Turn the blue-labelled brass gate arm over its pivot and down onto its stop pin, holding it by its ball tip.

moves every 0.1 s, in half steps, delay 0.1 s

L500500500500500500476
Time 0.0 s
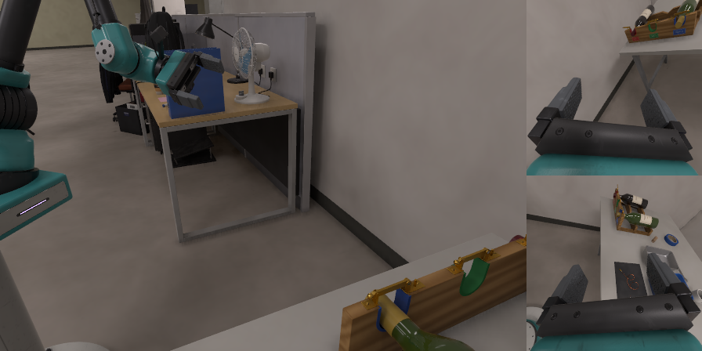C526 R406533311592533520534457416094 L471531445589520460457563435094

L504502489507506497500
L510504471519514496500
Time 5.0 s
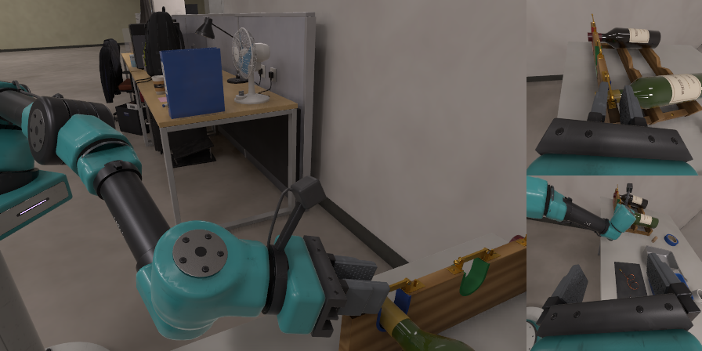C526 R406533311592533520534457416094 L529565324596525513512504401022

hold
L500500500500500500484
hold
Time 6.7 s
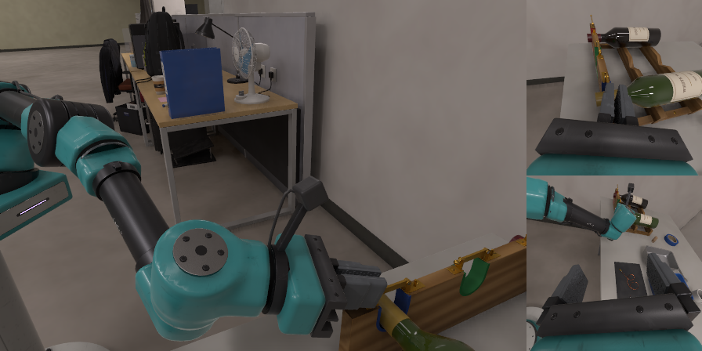C526 R406533311592533520534457416094 L529565324596525513510510401006

L507484497533512507500
L508482500531516506500
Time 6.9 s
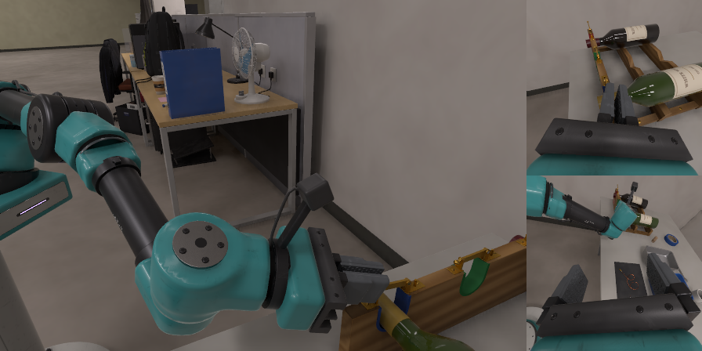C526 R406533311592533520534457416094 L529563323596525511506522403006

L512482500530520504500
L516478501526522503500
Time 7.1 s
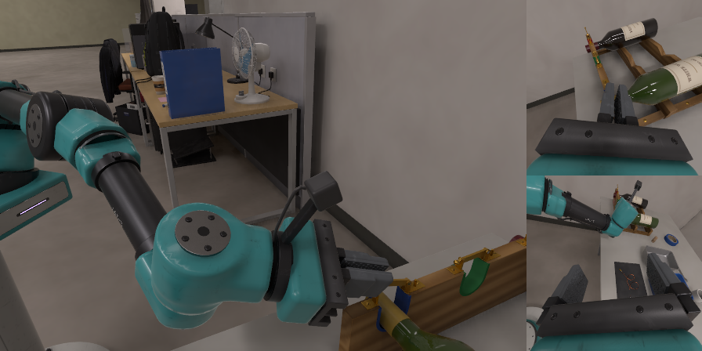C526 R406533311592533520534457416094 L530561323596527509499535406006

L518482504512522502500
L521482506493522503500
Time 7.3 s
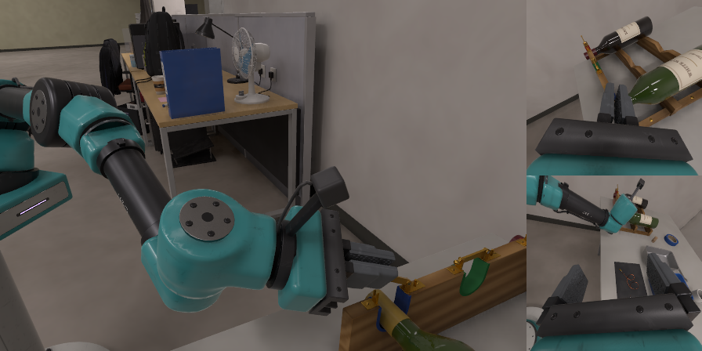C526 R406533311592533520534457416094 L531559323596527506494542409006

L521484508479520504500
L522486511470516506500
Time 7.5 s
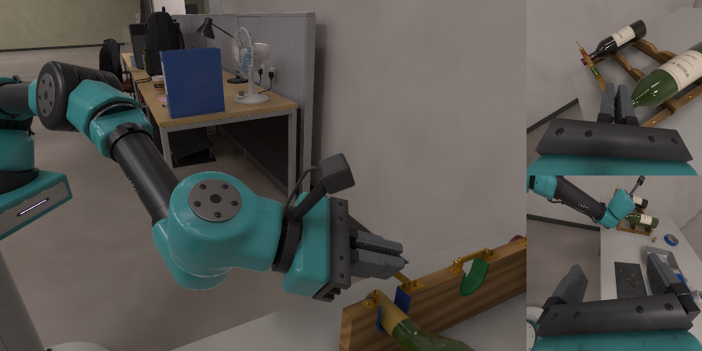C526 R406533311592533520534457416094 L533556324596527496484542411006

L524488511466512505500
L526492513464510507500
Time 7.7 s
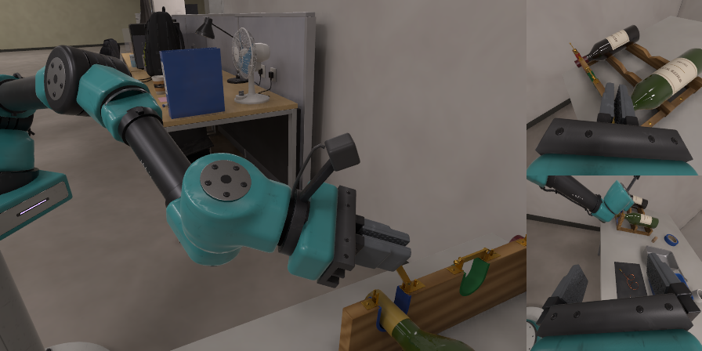C526 R406533311592533520534457416094 L535554325595528489479535409006

L524496513463508509500
L526498513463504511500
